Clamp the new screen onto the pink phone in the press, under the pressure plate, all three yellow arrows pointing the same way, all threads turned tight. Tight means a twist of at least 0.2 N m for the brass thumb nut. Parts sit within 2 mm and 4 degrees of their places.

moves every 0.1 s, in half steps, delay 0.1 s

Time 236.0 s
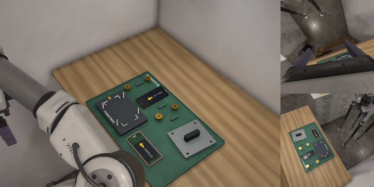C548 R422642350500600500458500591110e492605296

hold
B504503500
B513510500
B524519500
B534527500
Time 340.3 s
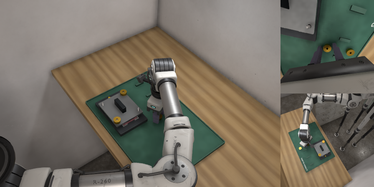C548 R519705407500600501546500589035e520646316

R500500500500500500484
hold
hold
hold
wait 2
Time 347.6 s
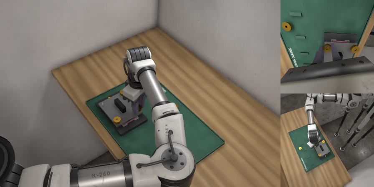C548 R500697410499600501434500425024e520641321

hold
hold
R500498500500500500500
hold
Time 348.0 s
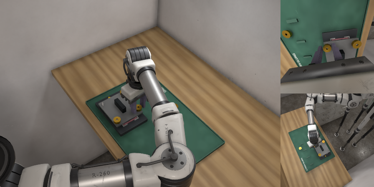C548 R500697410499600501426500433031e520641321

hold
hold
R501500499500464500500e500506500
R501500499500426500500
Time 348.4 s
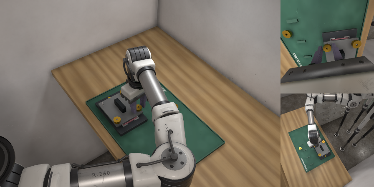C548 R500697410499600501428500431031e520641321

R500502500500402500500
R500500500500392500500
R500500500500390500500
R500500500500388500500e500508503
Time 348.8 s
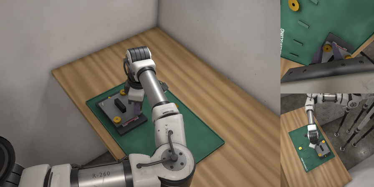C548 R500697410499600501493501400031e520642321

R500500500500388500500
R500500500500388500500
R500500500500388500500
R499500501500388500500
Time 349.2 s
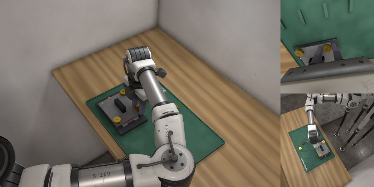C548 R500697410500600500569501428031e520642321

R499500501500388500500
R500500500501388501500
R500500500501388501500e503508497
R500500500500388500500
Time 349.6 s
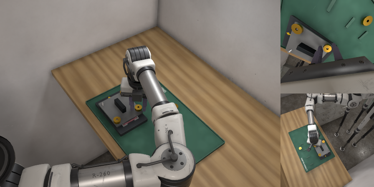C548 R500697410499600501600501502031e520642321

R500500500500388500500
R500500500500388500500
R500500500500388500500
R500500500500388500500
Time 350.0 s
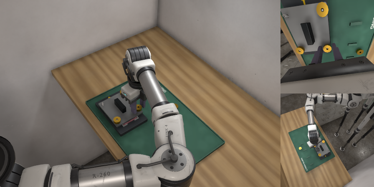C548 R500697410500600501565500576031e520642321

R500500500500388500500e503508500
R500500500500388500500
R500500500500388500500
R500500500500390500500
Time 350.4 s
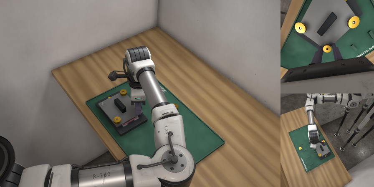C548 R500697410500600501488499599031e520643321

R500500500500390500500
R500500500500390500500
R500500500500396500500e501504499
R500500500499412501487
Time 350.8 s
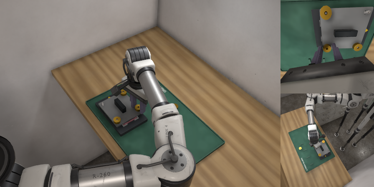C548 R500697410500600501420499559031e520642321

R500500500499446501500
R501500501500478500500
hold
hold
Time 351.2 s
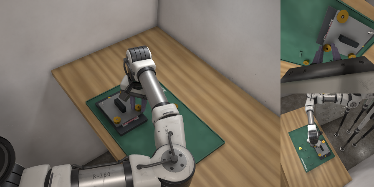C548 R500697410499600501404499529025e520643321

hold
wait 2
R500500500500536500500
R500500500500574500500
R500500500500598500500e501502499
